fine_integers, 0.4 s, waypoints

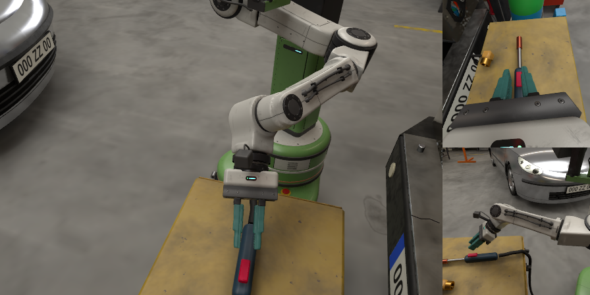R 775 481 913, 58 52 -63, 67 -75 0, 24. Camera 1054 697 1411, -54 -55 -63, -72 69 1
77457,48054,91258,-24186,-9243,-11559,2359

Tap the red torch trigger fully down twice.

74557,45392,95808,-24163,-9230,-11603,8159
